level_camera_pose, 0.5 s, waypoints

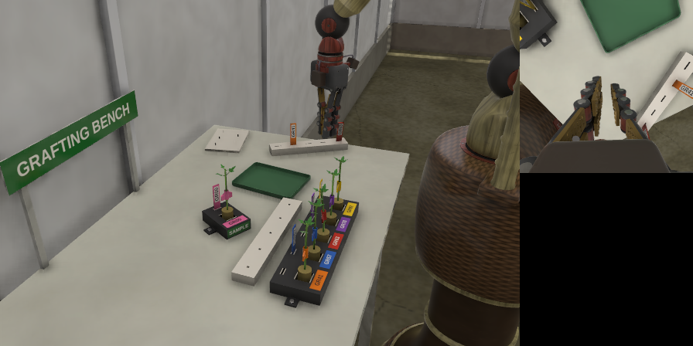R 169 528 1217, -1 100 -1, -60 1 80, 14. Base. Camera 669, -1 48 88, 100 1 0
R542632554499600499440501580014 B500500500

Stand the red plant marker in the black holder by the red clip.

R558634592499600500480500598014
